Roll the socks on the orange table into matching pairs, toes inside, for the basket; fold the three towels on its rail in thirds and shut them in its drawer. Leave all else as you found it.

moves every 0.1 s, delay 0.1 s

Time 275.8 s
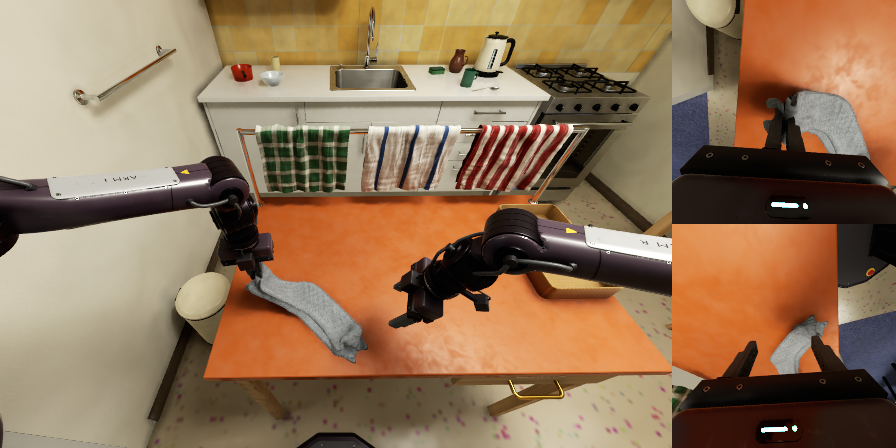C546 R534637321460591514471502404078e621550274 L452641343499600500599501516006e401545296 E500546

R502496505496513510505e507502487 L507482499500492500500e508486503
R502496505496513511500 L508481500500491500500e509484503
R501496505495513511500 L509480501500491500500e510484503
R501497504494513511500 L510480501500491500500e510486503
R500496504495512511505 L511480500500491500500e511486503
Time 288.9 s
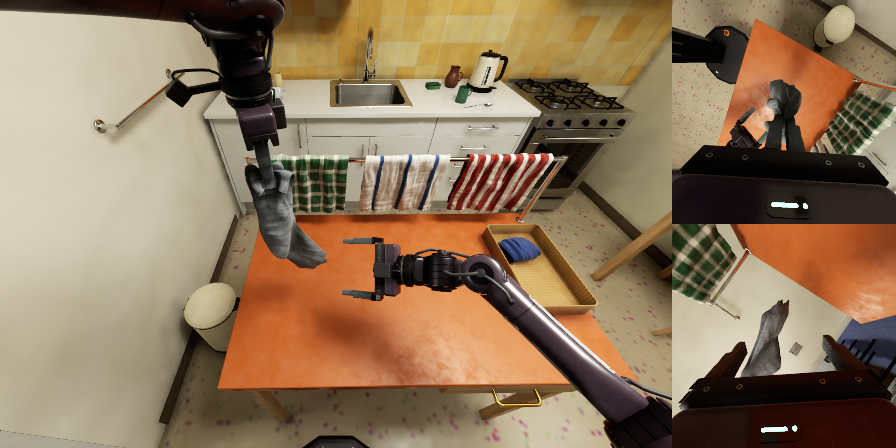C546 R506632343411534530498563423110e604607256 L470569349500600500464500593006e432493280 E500546

L499499498
hold
hold
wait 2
R491503504498500499500
R481507508496501499500e479510515
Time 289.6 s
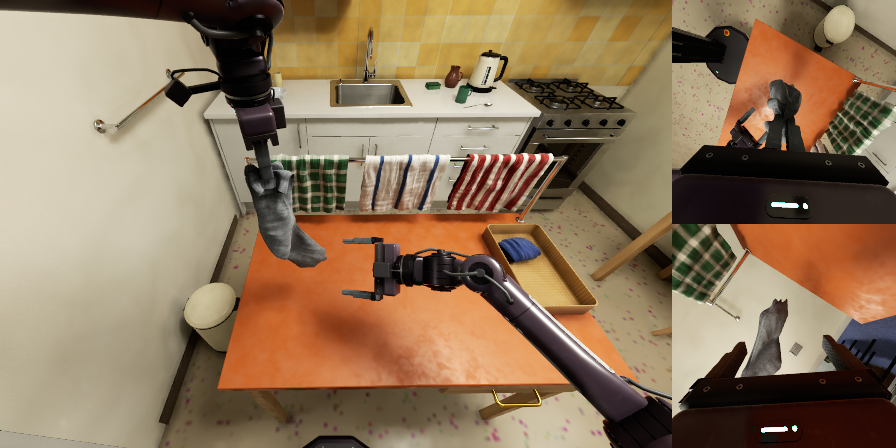C546 R505632344411534530498563422110e604607256 L470569349500600500464500593006e432493280 E500546

R477508510496501499500e475512515
R477508510496501499500
R477508509496501499500
R478508509497502499500
R479507509497502499500e474508512
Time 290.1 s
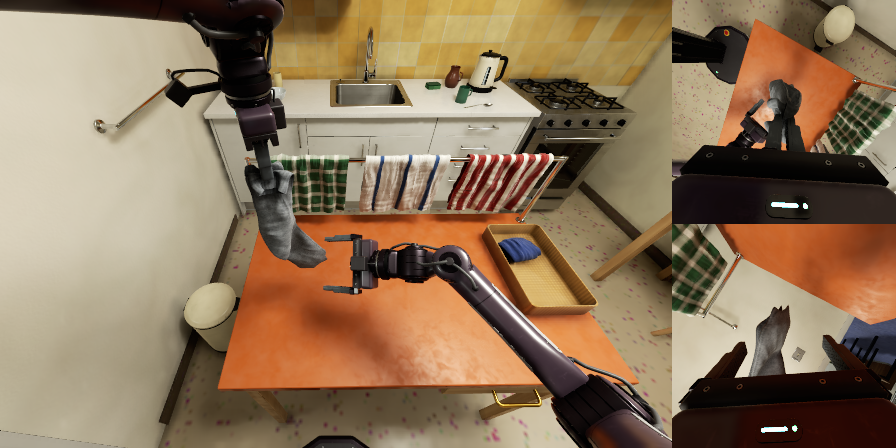C546 R493637350412538528498556417110e593611264 L470569349500600500464500593006e433493280 E500546

R479507509496501499500e469510510
R479508509496501499500e469508511
R480508509497502499500e472505509
R488504505e482503506
R496500501
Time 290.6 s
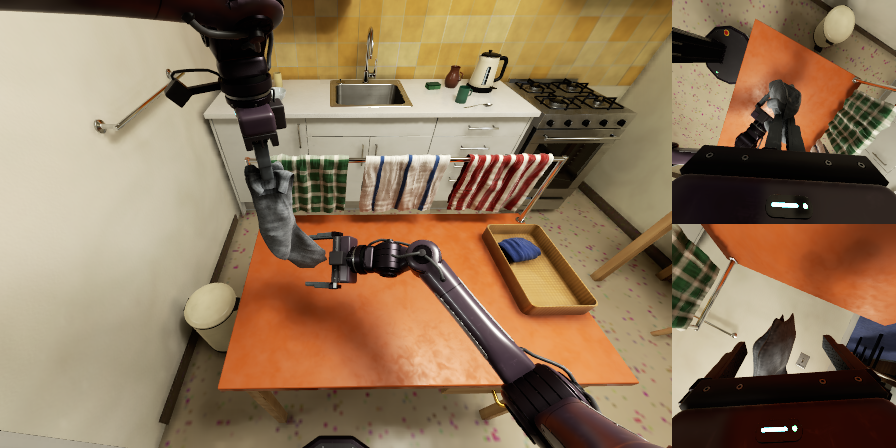C546 R482642355413541528496551414110e579616269 L470570349500600500464500593006e433493279 E500546

hold
R501499498
hold
hold
R501500499
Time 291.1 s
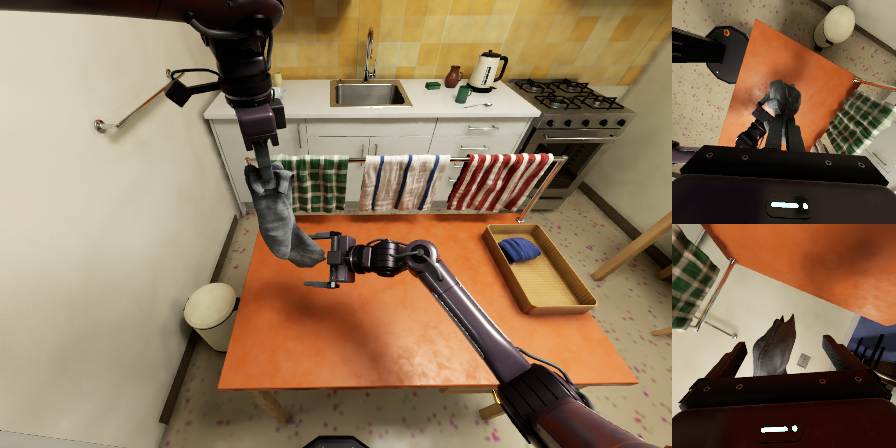C546 R482642355413541529496551414110e577616269 L470569349500600500464500593006e432493280 E500546

hold
hold
hold
R500497499500500500485
R499496499500500500470e494501502
R499496499e491502501
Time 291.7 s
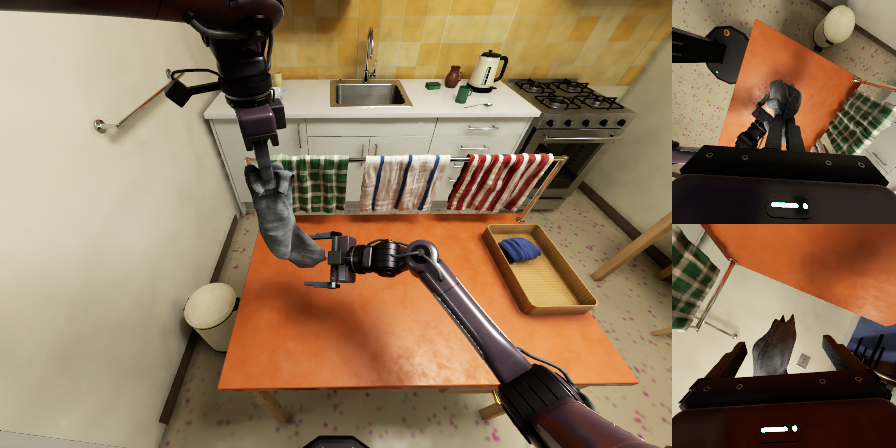C546 R482642355413541529496551414110e577616269 L470569349500600500464500593006e432493280 E500546

R499498499500500500460e491502501
R498497499500500500460e492501501
R499497499500500500468e493501501
hold
hold
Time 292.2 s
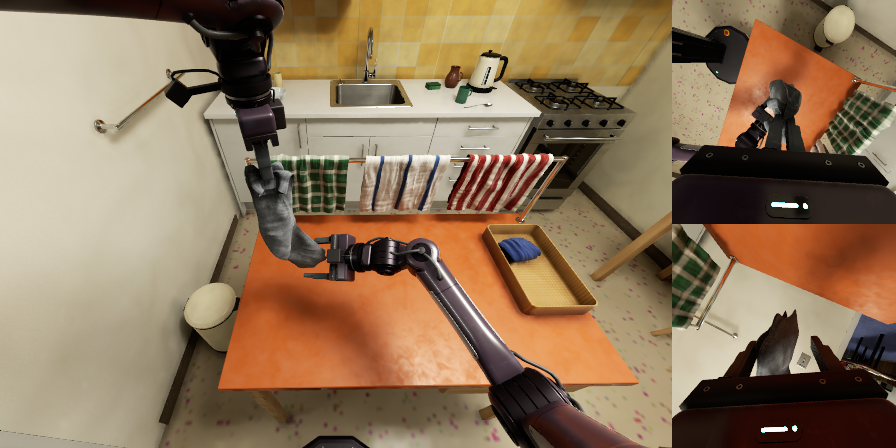C546 R482640356413541529496551414068e574618268 L470570349500600500464500593006e432493280 E500546

hold
R500499499500500500485
Re494501501
hold
hold
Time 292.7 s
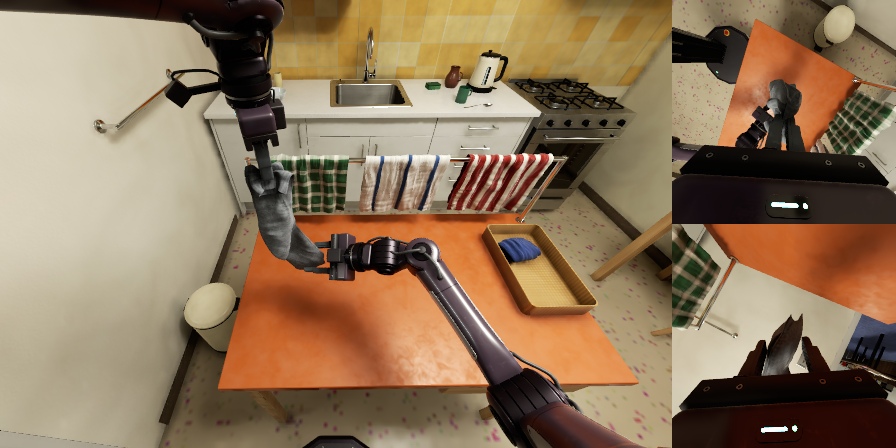C546 R482640356413541529496551414050e573618268 L470570349500600500464500593006e432493280 E500546

R500499499
R500499499500500500487
hold
hold
hold
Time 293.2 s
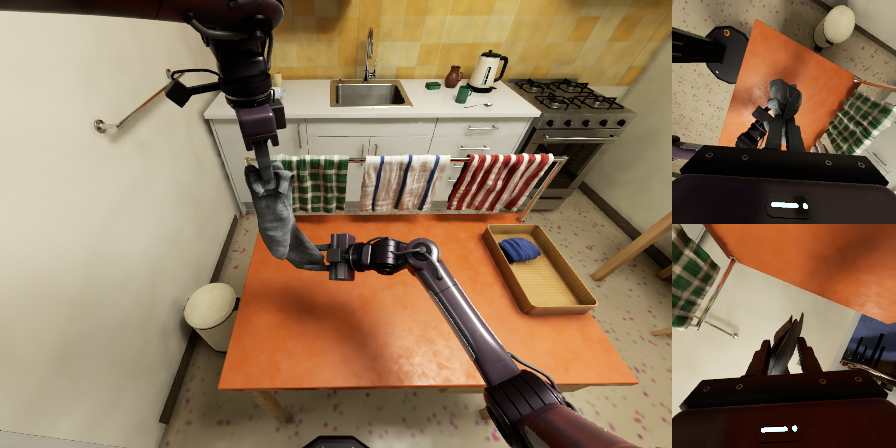C546 R482640356413541528496551414037e572618268 L470569349500600500464500593006e432493280 E500546

R500499499500500500488
hold
hold
hold
R500499498500500500487
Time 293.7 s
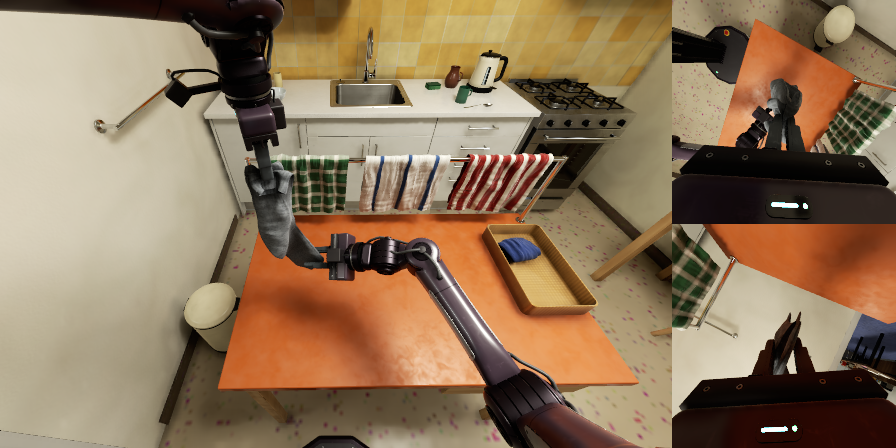C546 R482640356413541528496551414025e572618268 L470569349500600500464500593006e432493280 E500546

hold
hold
hold
R500499499500500500494
R500499499500500500494
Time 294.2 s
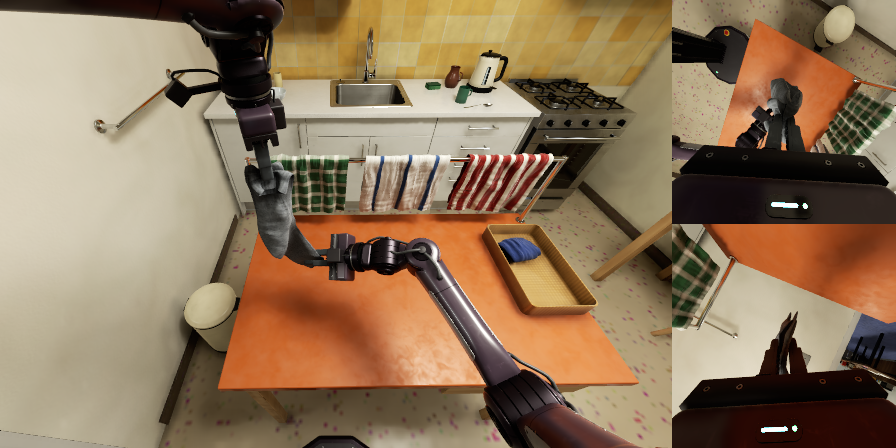C546 R482640355413541528496551414012e572618268 L470569349500600500464500593006e432493280 E500546

hold
hold
hold
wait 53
R498499499505499502500e493503497 L504500499500505500500
R496497498510497505500e488506493 L507501499500510500500
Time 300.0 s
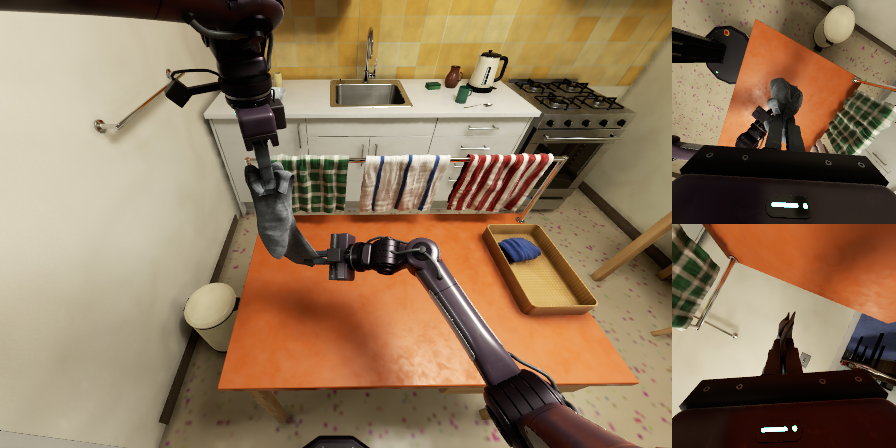C546 R482640356413541528496551414005e572618268 L470569349500600500464500593006e432493280 E500546

R495497497511497505500 L508502499501512500500
R496496498510498505500 L509502499501512499500
R496496498510498505500 L509501498500512499500e504505508
R496497498510497505500 L508502498500511500500
R496497498510498505500 L507502499500511500500
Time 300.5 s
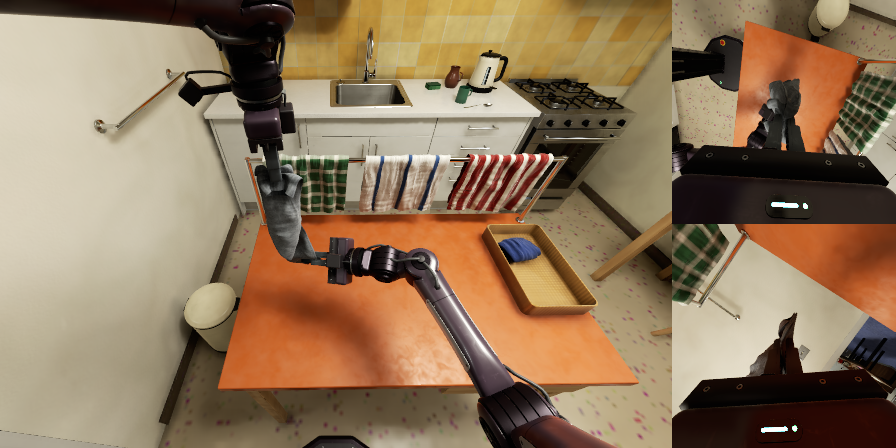C546 R479639355409527531494566425005e569621264 L475570349500600500484500599006e434494281 E500546

R496496498510498505500 L507502499500512500500
R496496497510498505500 L507501499500512500500
R497495498511499505500 L506500498500512500500
R497496498511499504500 L505500498500511500500e504505507
R498496498510499504500 L504501498500511500500
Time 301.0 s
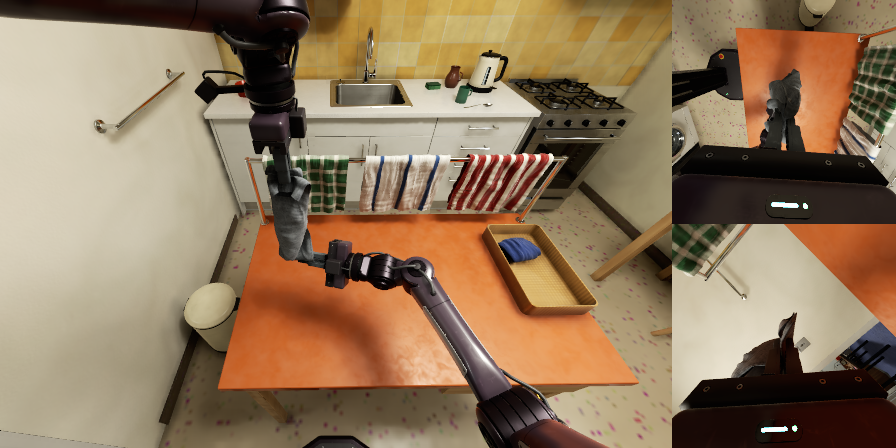C546 R477637355406512531490578439004e568621263 L478572349500600500506500600006e437494281 E500546

R498496498510500505500 L502501499500512500500
R499496498511500505500 L502500499500511500500
R499497497514499501500 L501499498500507500500
R499497498516500496500 L501499498
R500497498517500494500
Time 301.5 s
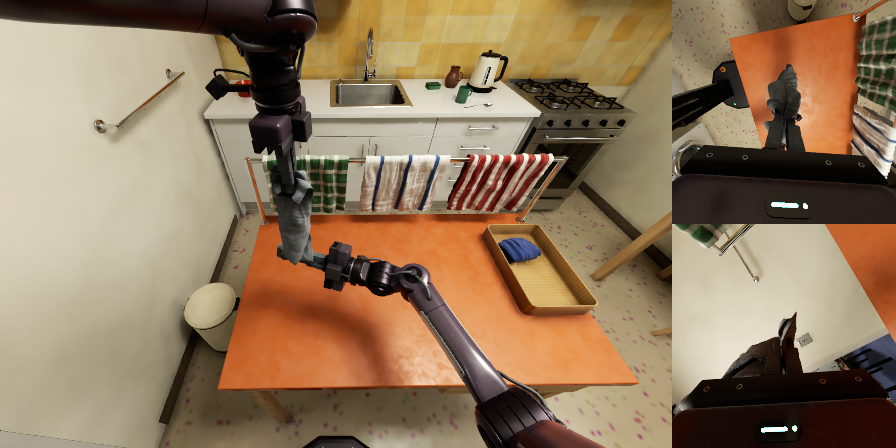C546 R476635354405499531485589457004e568621263 L480572349500600500525500597006e438494282 E500546

R500497498518500494500 L500499499500501500500
R499497498518500494500 L500499499
R500497498517500494500
R500497498517500494500 L501499498501501500500
R499496498518500495500
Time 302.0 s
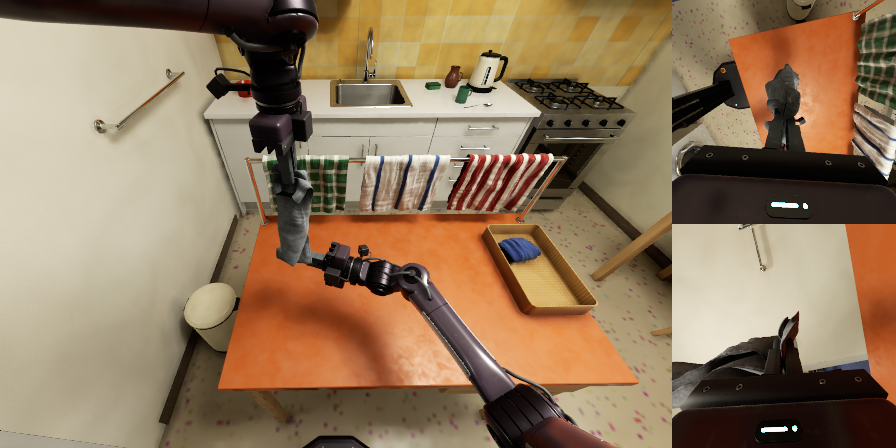C546 R476634354405500531496599489004e572621263 L480572349500600500525500597006e438494282 E500546

R499496498518500495500 L500499498500501500500
R500497498517500494500
R500497498517500494500
R500496498517500494500 L500500498500501500500
R499496497517500494500 L501499498
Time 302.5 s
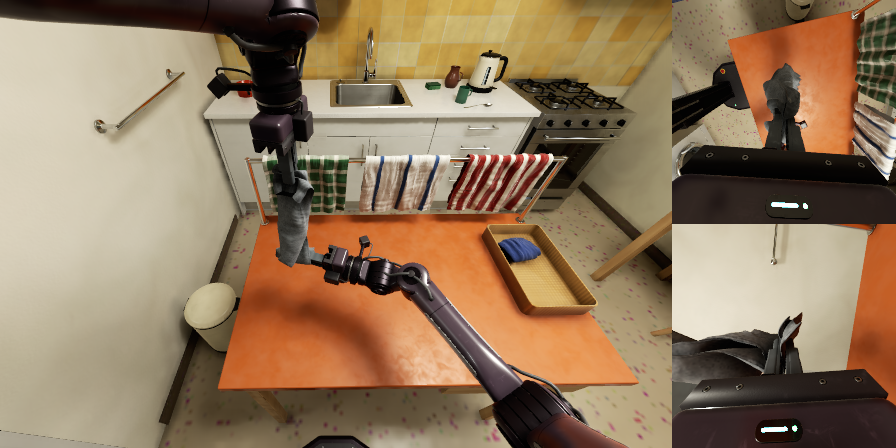C546 R476633354405500531507597522004e575619264 L481572349500600500527500596006e438494282 E500546

R499496498518500494500
R500496498518500495500 L500499498500501500500
R500496499518500495500
R499496498517500494500
R499495498517501494500 L500499499500501500500
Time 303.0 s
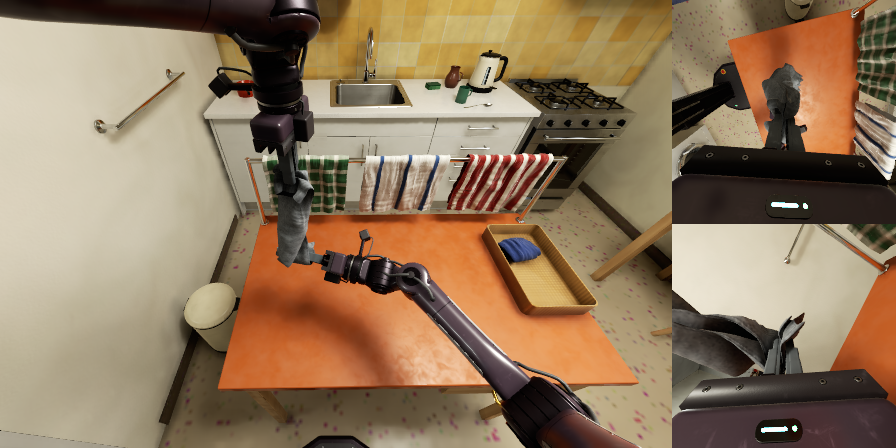C546 R476631353405500531517583553004e578618265 L481572349500600500528500596006e438494282 E500546

R500496498517500494500
R500496497518500494500 L500498498
R500495498518500495500 L500498498501501500500
R500495498517500495500
R499494498517500494500 L499499498500501500500
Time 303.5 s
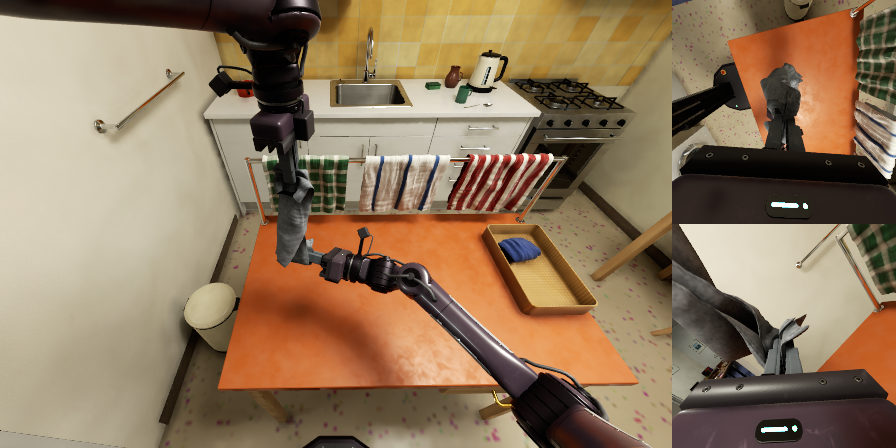C546 R476629353405500531525558577004e581616266 L481571349500600500529500596006e439494282 E500546

R499495498518500494500
R500496498518500494500 L500499498500501500500
R500495499517500494500
R500494498517500494500 L500498498
R500495498517500495500 L500498498500501500500
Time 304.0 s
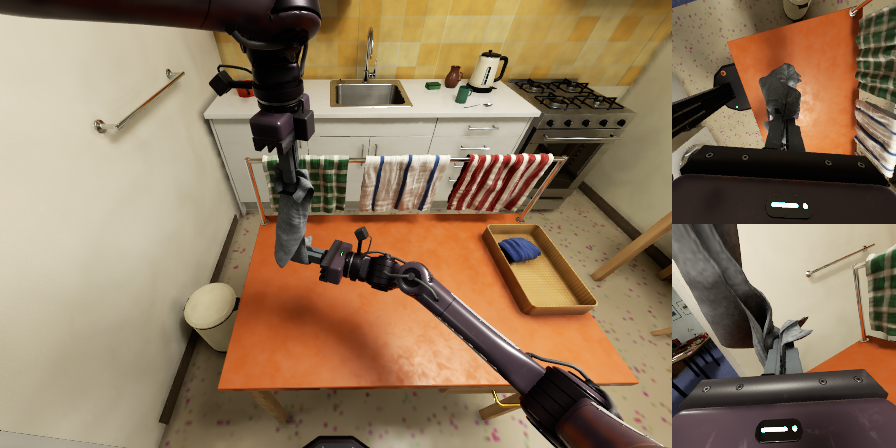C546 R476627352405500531530527592004e585614268 L481571349500600500530500595006e439494282 E500546

R499495498518500495500
R499494498518500494500 L499498498500501499500
R500495498517500494500e507493507 L499498498
R500495499516501495500 L499498498500501500500
R499496498510500497500
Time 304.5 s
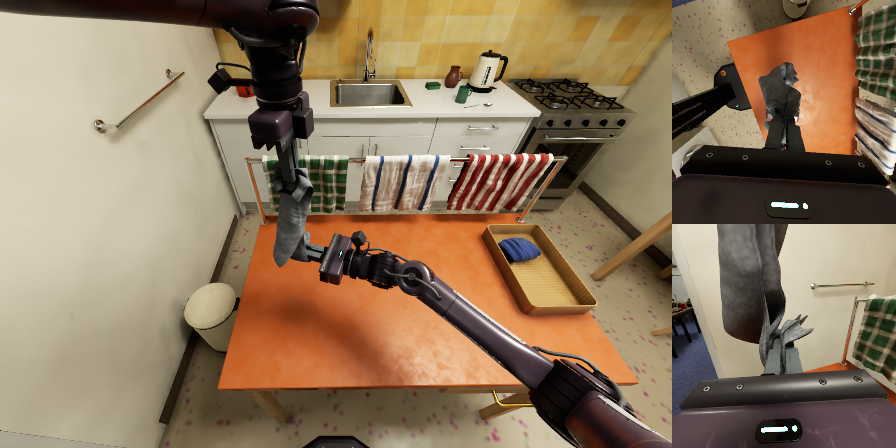C546 R476624352405500531531492595004e588611270 L481570349501600500531499595006e438494281 E500546

R500498498 L500499498
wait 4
L500499498
R499499498
hold
L500500498
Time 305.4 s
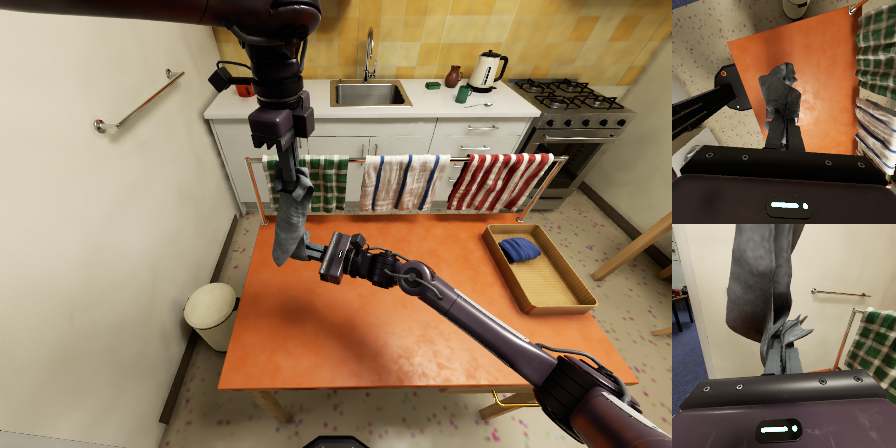C546 R476623352405500531531483594004e589611270 L481570349500600500531500595006e439493281 E500546

R499499499
hold
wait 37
R500499499508500497500 L501499497
R500498499515501494500 L503499496
R500497499517501494500 L504499496
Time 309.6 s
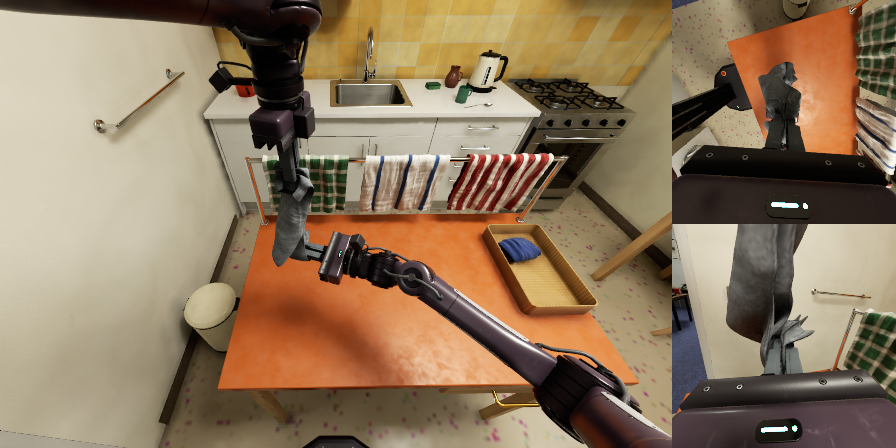C546 R475623352405500531530478593004e589610271 L482570349500600500531500595006e439493281 E500546

R499498498518500494500 L504500496
R499498499518500494500 L504500496
R499498499517500494500 L503499497
R500498499517500495500 L502499497
R500498499517499495500 L502500497
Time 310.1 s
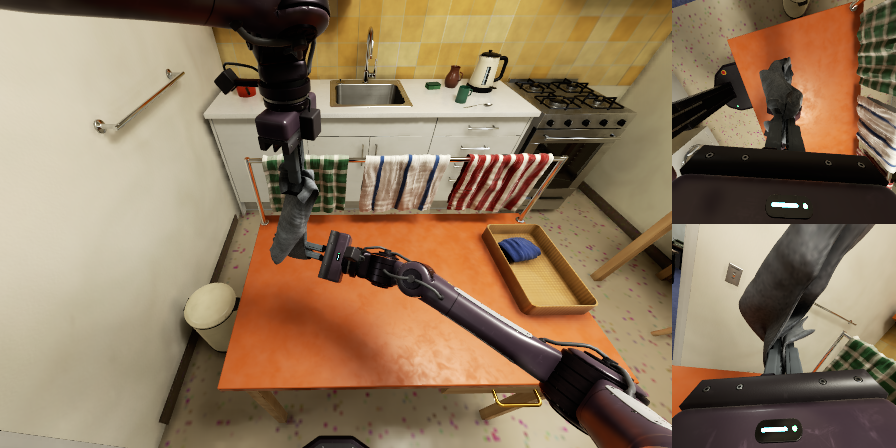C546 R475622352405500532527446580004e591608272 L484570347500600500531500595006e440493281 E500546

R500497499517500494500 L501500497
R499498499517500494500
R499498499518500494500 L500499498
R500498499518500494500
R500498498517500494500
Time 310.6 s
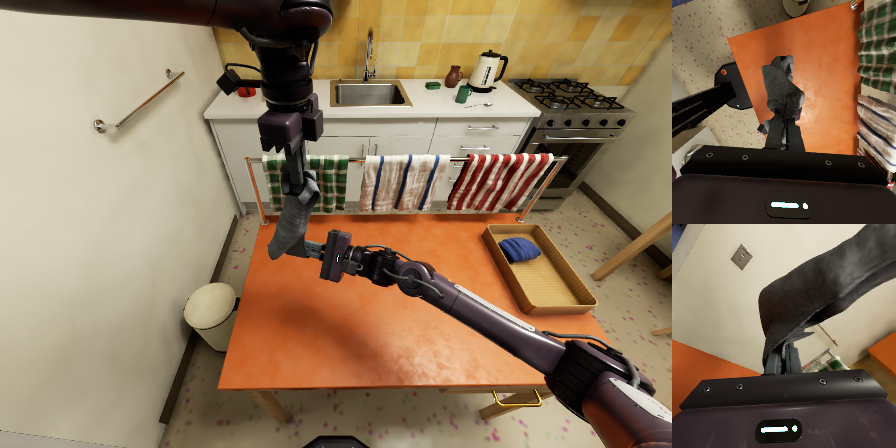C546 R475621352405500531519420557004e593605274 L485570347500600500531500595006e440493281 E500546

R499497498517500494500
R499497499518500494500 L499500498
R499498499518500495500
R500497499517500495500
R500498499517500494500
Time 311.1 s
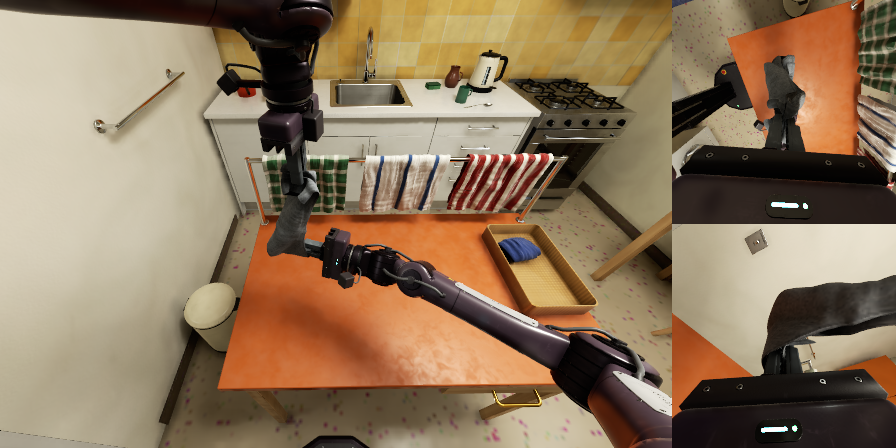C546 R475620352405500531509404527004e594603276 L485570347500600500531500595006e440493281 E500546

R500497499518500494500 L500500498
R499497498518500494500
R499497498517500494500 L499500499
R499498498517500494500 L499500499
R499497499517500495500 L499501498
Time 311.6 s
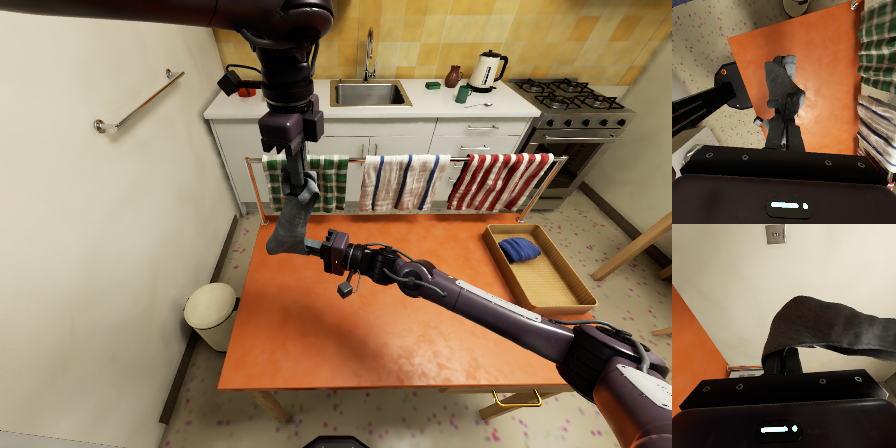C546 R475619352405500531498400494004e596600278 L485571347500600500531500595006e440494281 E500546

R500498499517500495500
R500498499518500494500
R499497499518500494500
R499497498517500494500 L500500498
R500497498518500494500 L499501498
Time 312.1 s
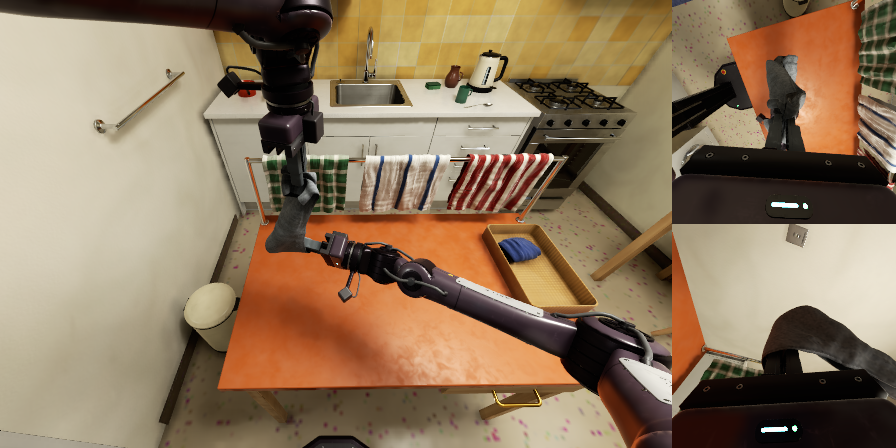C546 R475618352405500531487409462004e597597280 L485571347500600500531500595006e439494281 E500546

R500497499518500494500e500492507
R499497499517500494500 L499500499
R499497499517500494500 L500500499
R499498498517500495500 L500501498
R500497499518500495500
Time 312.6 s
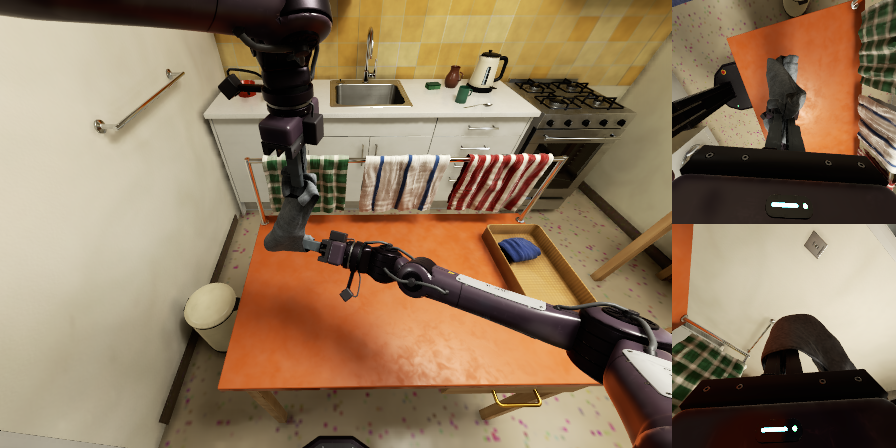C546 R475617352405501532478428434004e598594282 L485572347500600500531500595006e439494282 E500546

R500497499518500494500 L499500498
R499497499517500494500
R499497498517500494500 L499501498
R499497498518500494500
R500497499518500494500
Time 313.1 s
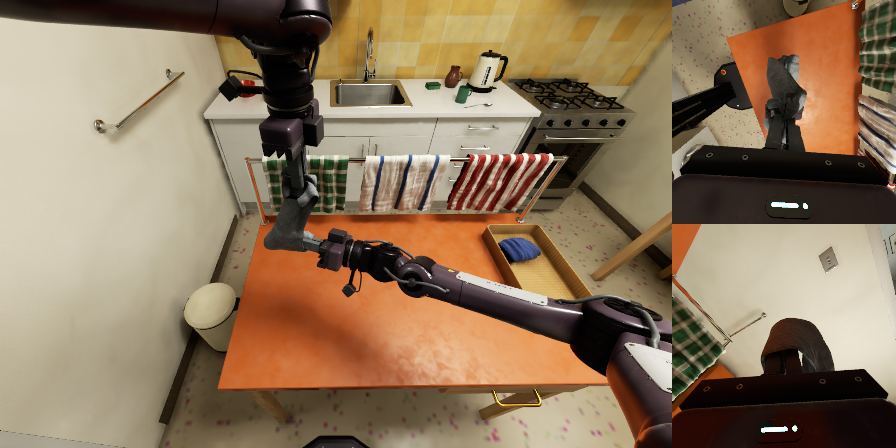C546 R475616352405500532471457414004e599591284 L485572347500600500531500595006e439494282 E500546

R499497499518500494500 L500500499
R499497498517500494500 L500501499
R499496498517500494500
R500498499516500495500 L499500498
R499498499510500497500 L499500498
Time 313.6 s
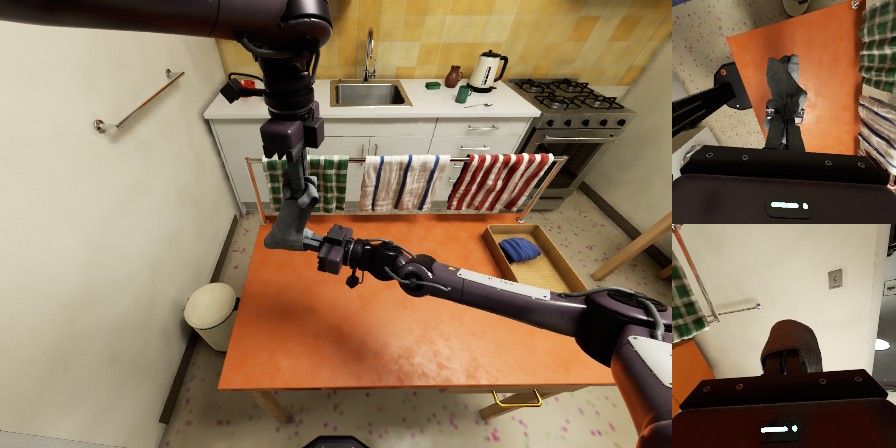C546 R475615352405501532468491406004e599588286 L485573347500600500531500595006e439494282 E500546

hold
R499499498
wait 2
R500500499501500500500
hold
R499499498503500499500
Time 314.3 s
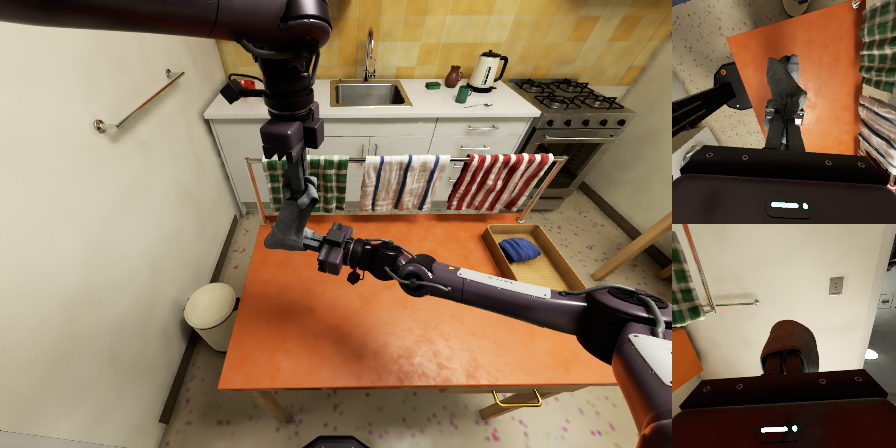C546 R475614352405500532468500405004e599587286 L485573347500600500531500595006e439495282 E500546

R499498498509499497500
R499498499514499495500 L500498497
R500498499516500495500
R500497499517500495500
R500497499517500494500 L500499498
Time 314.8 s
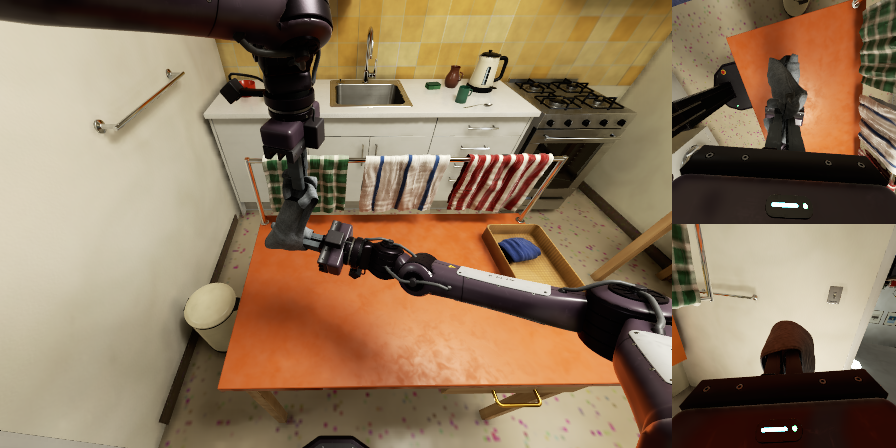C546 R475614352405500531470519407004e599586287 L485573347500600500531500595006e439494282 E500546

R499498499516500494500 L501499498
R499498498516500495500
R499498498516500495500 L500498498
R500498498516500495500 L500498498
R500497499517500495500 L501499498
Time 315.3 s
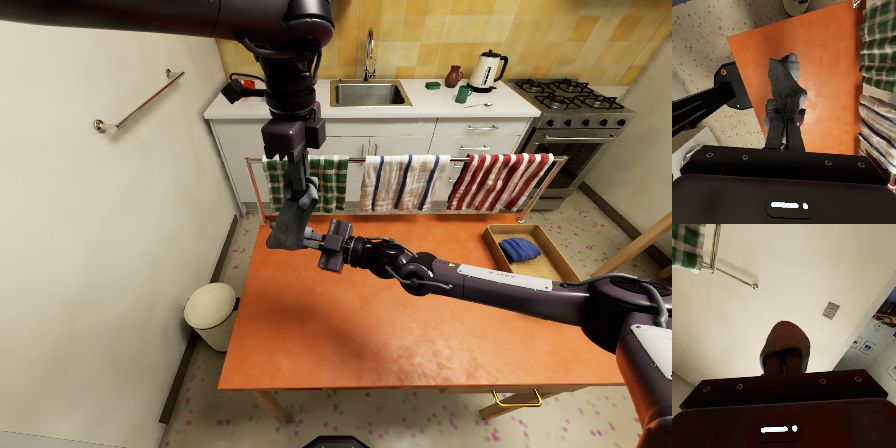C546 R475613352405500531473550418004e599583288 L485573346500600500531500595006e439494282 E500546

R499498499517500494500 L501499498
R499498499516500494500e497493506 L501499498
R499497499514500495500 L501499499
R499498498514500496503 L501499500
R499498498514500496500 L501500501
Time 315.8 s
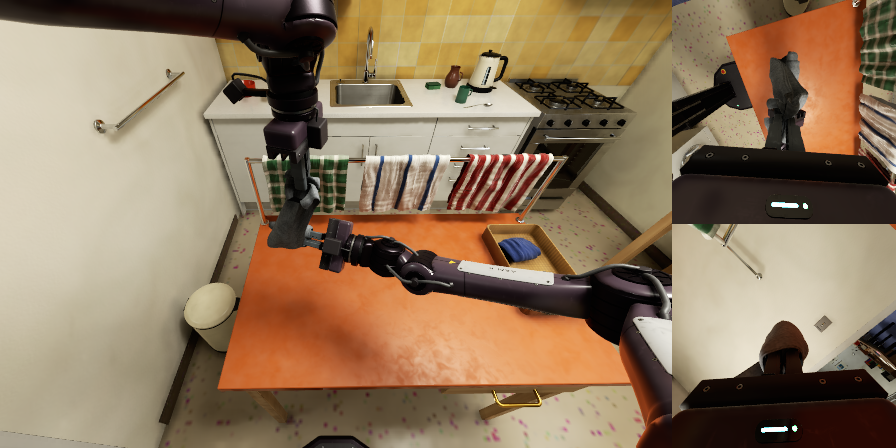C546 R476612352405500531479574436004e599580290 L486573346500600500531500595006e439494282 E500546

R499497499513500495504 L501501501
R499497499513500495500e497491506 L501501502
R499497498514500496503e494484511 L501501503
R498497498514500496500e490476516 L501502504
R499498499513500495503e487470518 L501502504
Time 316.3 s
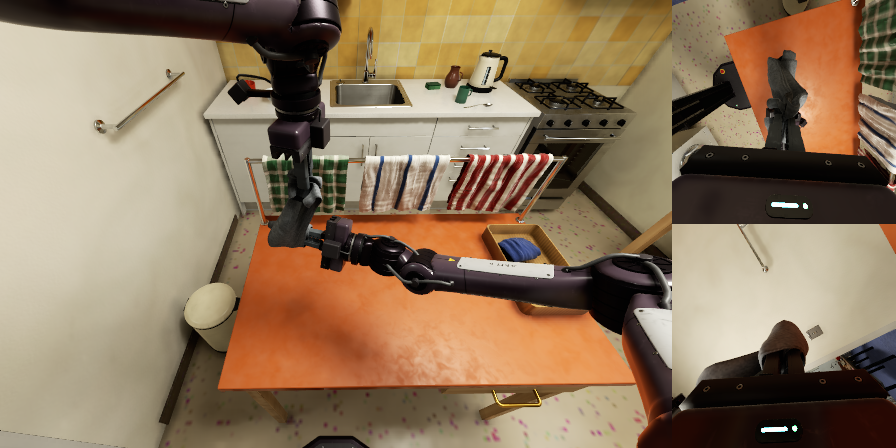C546 R475611352405500531486590458007e599575293 L487574348500600500531500595006e441495284 E500546

R499498499513500495500e482468519 L501502504
R499498499513500496504e478470518 L502503505
R499499499513500496500e473473517 L502504506
R499499498512500496500e474476514 L502504507
R500499498 L502505509
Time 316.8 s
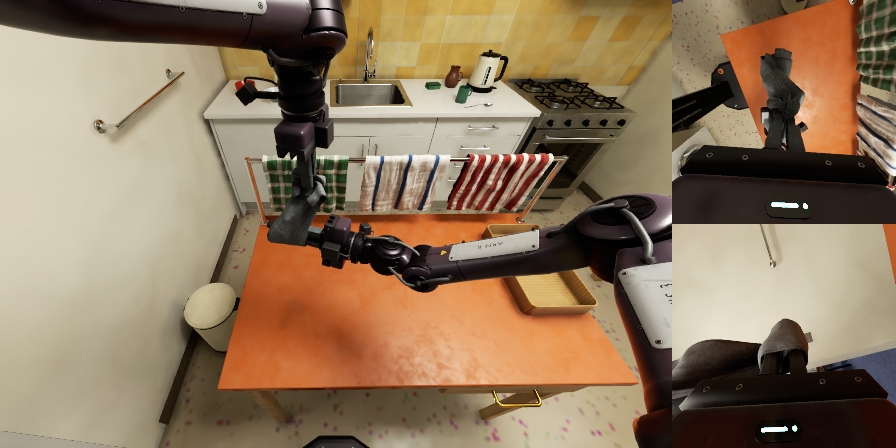C546 R475610352405500531494598481012e589558302 L489576352500600500531500595006e444497286 E500546

L503507512500500500500
L505511515
L505513517
R499500499 L503514517
L502514515e515521516
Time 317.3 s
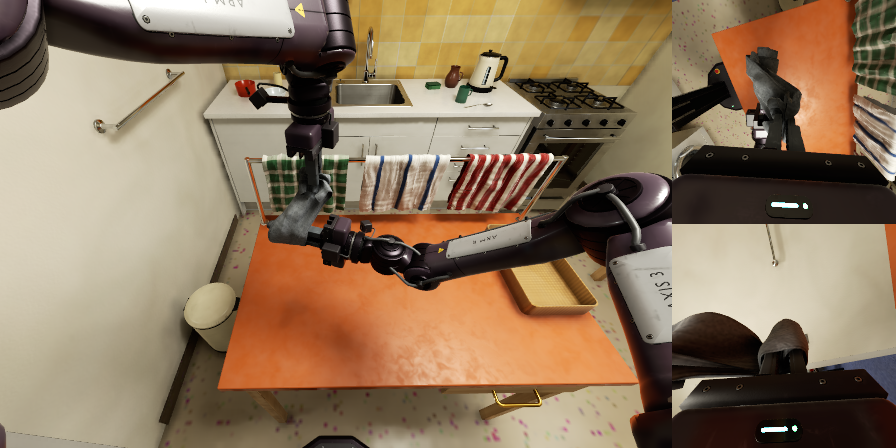C546 R476609352405500531496599487012e586554304 L491581360500600500531500595006e451503291 E500546

L501515512e513523517
L501516510e512522514
L501518510e512520511
L500519509
L500519508
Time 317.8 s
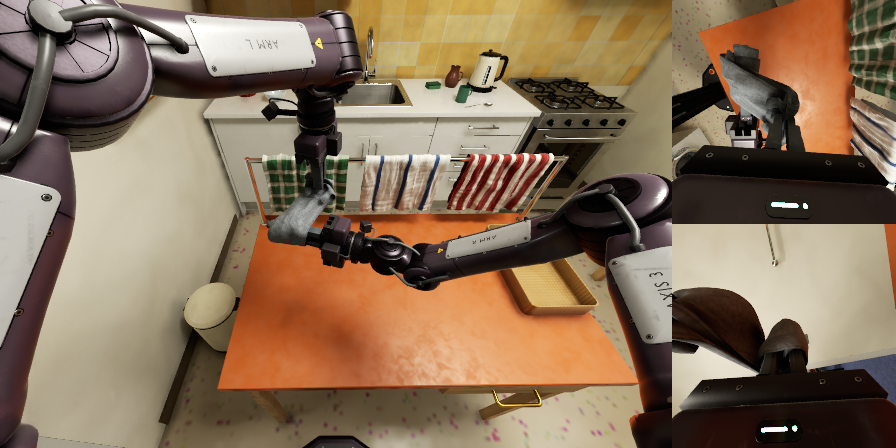C546 R475609352405500531496599487012e586554304 L492590368500600499531501595006e457512297 E500546

L500519507
L500519504e507521510
R499499498501500500500 L499518502
L498517500
L498517498
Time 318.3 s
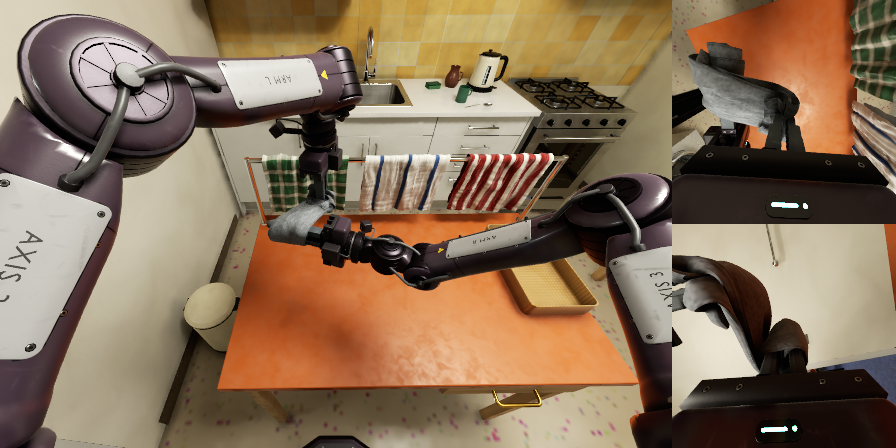C546 R476609352405500531496599487012e586554304 L492601371500600499531501595006e458521301 E500546

L497517496
L496517495
L496517494e493513507
L496515494e494513507
hold
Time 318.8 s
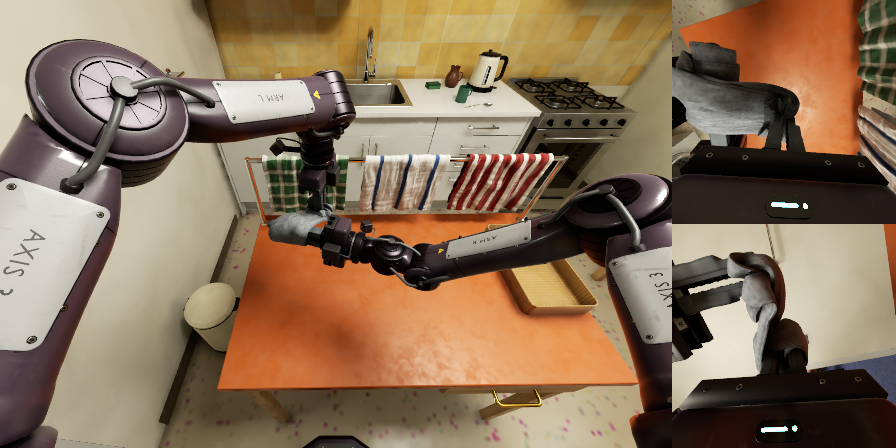C546 R476610352405500531496599487011e586555304 L491611370500600499531501595006e454525304 E500546

L499502498
hold
hold
hold
hold
hold
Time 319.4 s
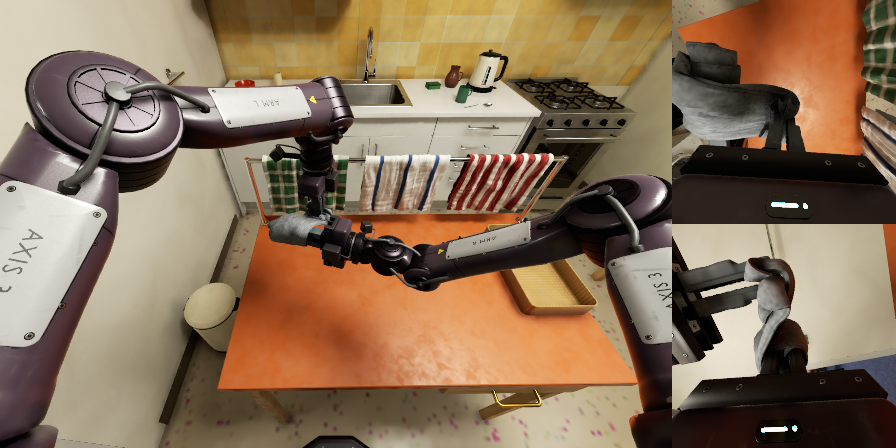C546 R476610352405500531496599487011e586555304 L491613369500600499531501595006e452526304 E500546

hold
L496502493
L493502488
L493501488
L494501491500500500510
L497500495500500500508
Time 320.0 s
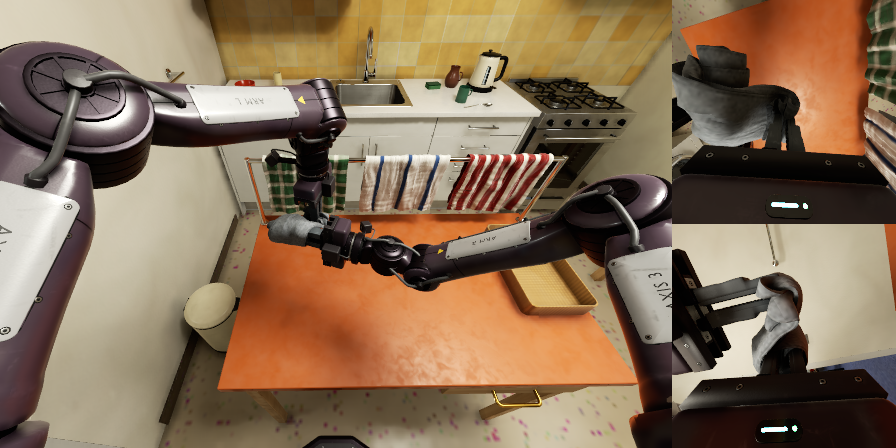C546 R476610352405500531496599487012e586555304 L489614366500600500531500595006e447524304 E500546

L499500499500500500521
L501499500
L501498500500501500534
L500497501
L499496500501500500536
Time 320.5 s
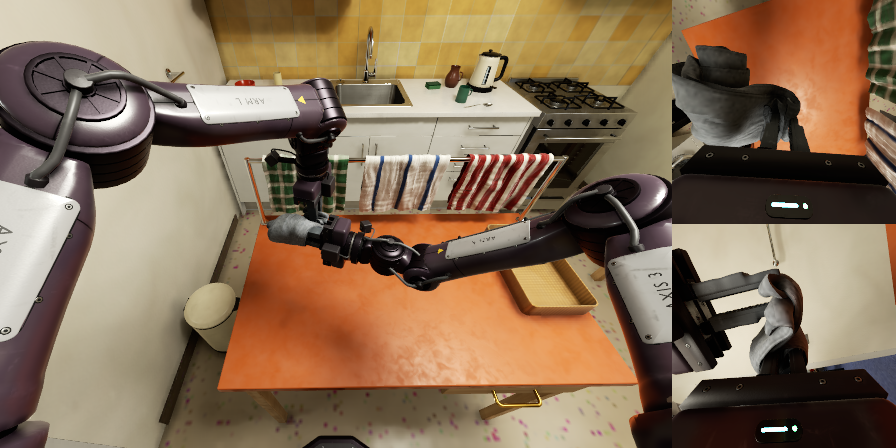C546 R475610352405500531496599487012e586555304 L489613366500600499532501595015e447524304 E500546

L498491499
L498484498500500500523
L497478498
L497475498500500500510
L496477498
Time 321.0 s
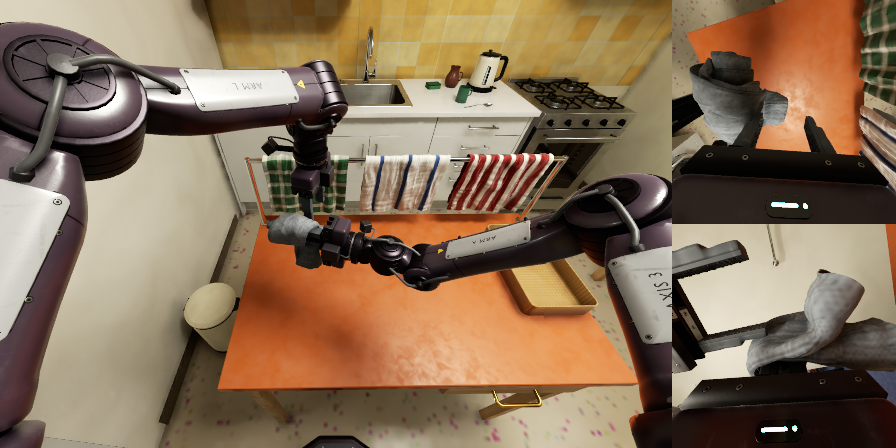C546 R475609352405500531496599487012e586555304 L488606367500600500532500595066e448521303 E500546

L495483497500500500510
L491491495
L486497491500500500510
L481499486
L477500483500500500510
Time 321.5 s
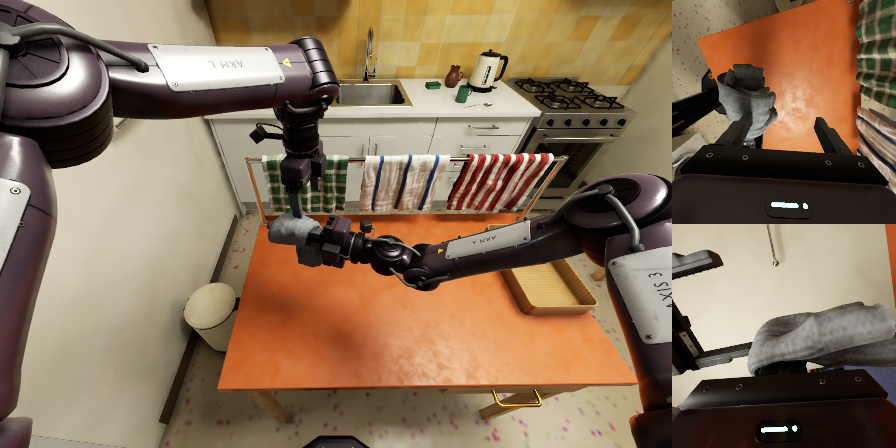C546 R475610352405500531496599487012e585555304 L483600365500600500532500595090e444517301 E500546

L476500480
L477499480500500500510
L482499484
L488501488
L494505491e495500499
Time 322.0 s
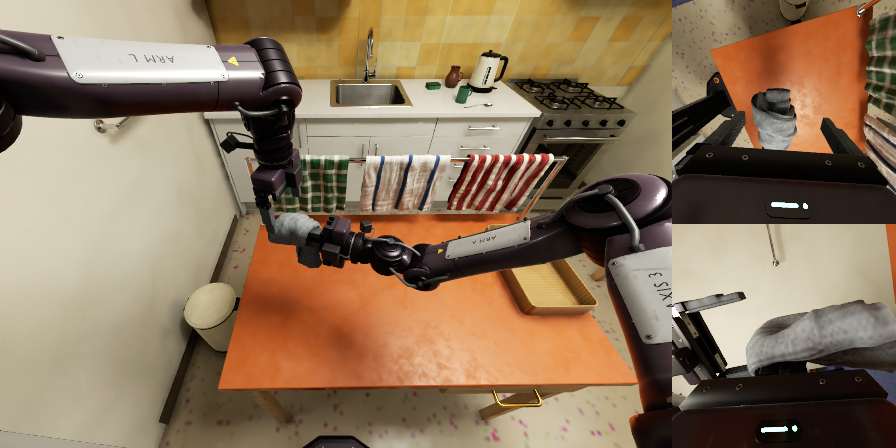C546 R476609352405500531496599487012e586555304 L473600356500600500532500595110e428514297 E500546

L498511494e499503502
L499520496e500510506
L499528496e500515508
L499534497e500519510
L499534498e501518510
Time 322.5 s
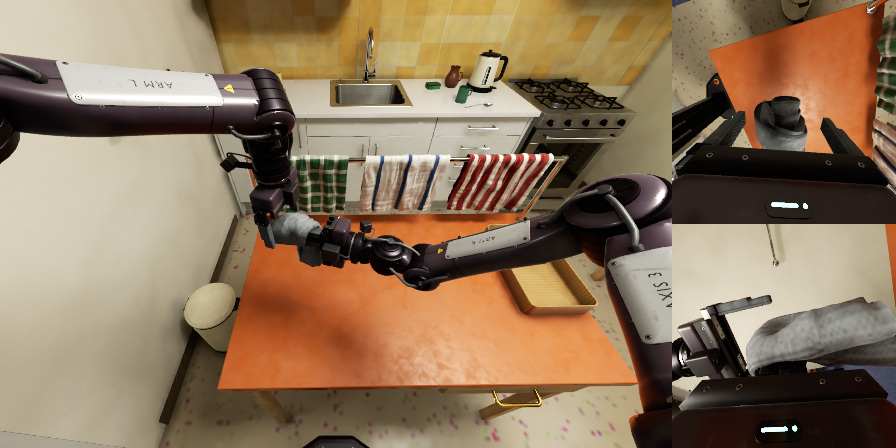C546 R475609352405500531496599487012e586555304 L471610354499600500532500595110e425517298 E500546

L499521498
L500506498
hold
hold
hold
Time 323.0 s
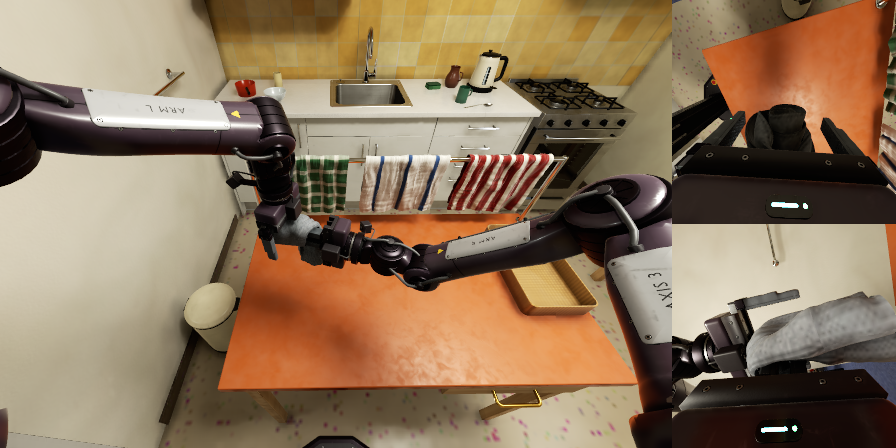C546 R476610352405500531496599487012e586555304 L471618354500600500532500595110e424521300 E500546

hold
hold
L500499500
hold
hold
